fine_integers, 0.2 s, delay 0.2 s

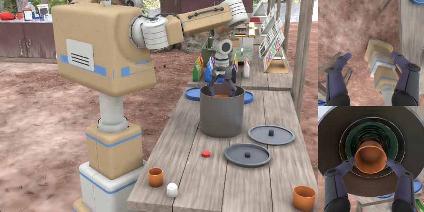R 429 -250 159, 5 1 -100, -16 99 0, 73, tips 0 -46 146, 0 43 147. L 390 280 253, 0 0 -100, 35 -94 0, 99, tips 0 58 146, 0 -57 147. Base. Camera -807 -1217 722, 62 70 -36, 74 -67 -3
42893,-24995,15865,-2509,30784,143,7285,0,-4602,14606,0,4343,14661,39015,27975,25312,30924,5508,-75,9854,0,5796,14591,0,-5719,14695,0,0,0

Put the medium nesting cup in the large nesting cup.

42842,-24987,12074,-2504,30741,150,5730,0,-3024,14497,0,2181,14355,38979,27988,25323,30919,5506,-77,9899,0,5810,14588,0,-5752,14691,-4,-4,-3
